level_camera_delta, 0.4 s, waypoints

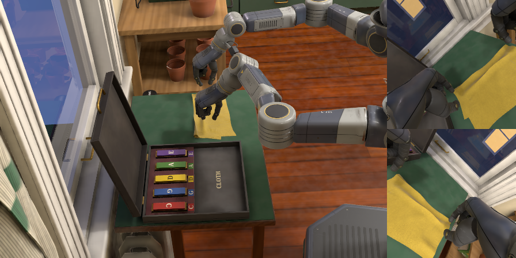R -20 1016 1417, 0 100 0, -98 0 -17, 9, tips 15 30 124, 15 64 125, 6 44 73, -10 40 66, -21 39 59. L -13 1014 1222, 0 100 0, 99 0 -11, 10, tips 15 -29 125, 15 -65 125, 6 -43 74, -10 -40 66, -21 -39 59. Base. Camera 1092, -4 66 75, 100 6 0

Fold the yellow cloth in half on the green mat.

R489491499500500500501t500500500i499500500m500500501r500500500l500500499 L487491500500500500500t500500500i499499500m500500500l500500500 B500500500
